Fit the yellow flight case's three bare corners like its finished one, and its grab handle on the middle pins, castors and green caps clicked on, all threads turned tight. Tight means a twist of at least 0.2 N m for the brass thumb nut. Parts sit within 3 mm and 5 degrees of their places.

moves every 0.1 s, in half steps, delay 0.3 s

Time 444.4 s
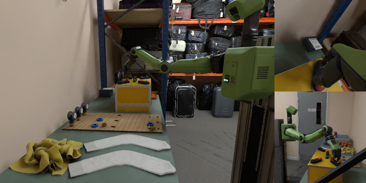C512 R480540606494600497449500586012t518529624i515568625m506544574r490540566e554520550

hold
Rt498498500
hold
R502498500t497499501
Rt497499501
R502498500500498500500
hold
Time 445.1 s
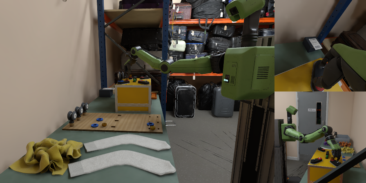C512 R480540606494600497449500586017t516524625i515568625m506544574r490540566e554520550

R506500503500500500500
R529500510503508494500
R550502517505512491500
R534502513t493501499
R505502505500500500500t492505498
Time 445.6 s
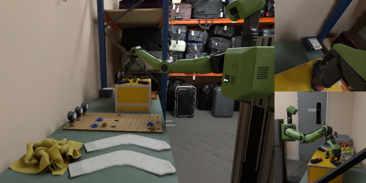C512 R481540606495600497450500586017t517524625i515568625m506544574r490540566e554519550

R484502496498496502500t495507498
R475500490497494504500
R471500492497492506500t502508499
R473500490499494506500t507510499
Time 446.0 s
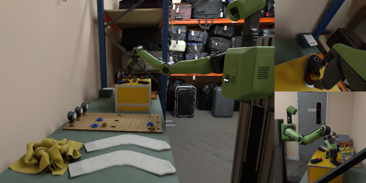C512 R486540608498600499453500588021t511520625i515568625m506544574r490540566e556523553

R494500475502502500500t510513499
R518502462505510493500t509515498
R528502476503510492500t505508499
R527498498503506494500t501498501
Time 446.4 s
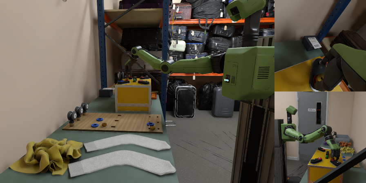C512 R481540605496600497450500587022t510519624i515568625m506544574r490540566e554520551

R525498508501506496500t499495501i500499500
R527500510501506496500
R531498507501506494500t499497501i499493500
R525498506503506494500i499491499
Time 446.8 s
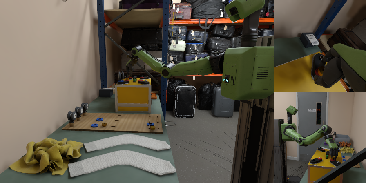C512 R485540601500600501455500589015t516529624i515574626m506544574r490540566e556527551

R501500520500498502500i500492499
R476500537497492508500i501497499
R472500524495490507500i500501500
R478500501497492506500i500502500
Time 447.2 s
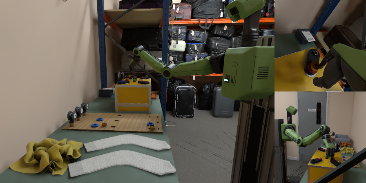C512 R491540604503600501458500591016t515525625i515568625m506544574r490540566e558528553

R477498489499494504500
R473500488499496506500t504504499i500501500
R469500491499494506500t506506499
R473502490499494506500t507510499
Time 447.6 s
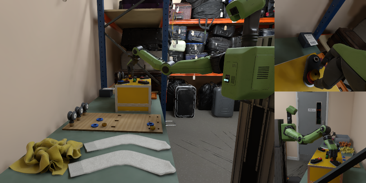C512 R486540607499600498452501588020t510520625i515568625m506544574r490540566e556522552

R497502477500502498500t506512498
R523500465503510492500t503509498
R530498474505510493500t499500500
R525500496503508496500t498497501
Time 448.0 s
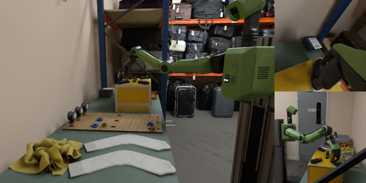C512 R481540605496600497450500586017t516524624i515568625m506544574r490540566e554520551

R523500507501506496500
R529500510501506494500t499498501
R533500507501506494500i499493499
R527498506501506496500i499490499
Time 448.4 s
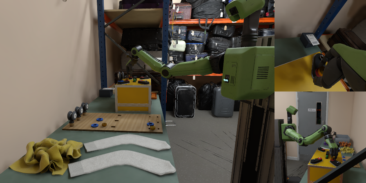C512 R485540601500600500455500589017t516526624i516573626m506544574r490540566e556527551

R501498522500498502500i500491499
R476500537497490508500
R472502524495490507500i500501500
R478500501497494506500i500503500
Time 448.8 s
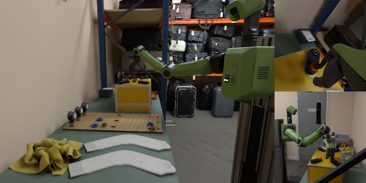C512 R490540605502600501458500591016t516525625i515567625m506544574r490540566e558527553

R479498491499496506500
R473500490499494506500t504504499
R469502491499494506500t506506499
R473502490499494506500t507510499
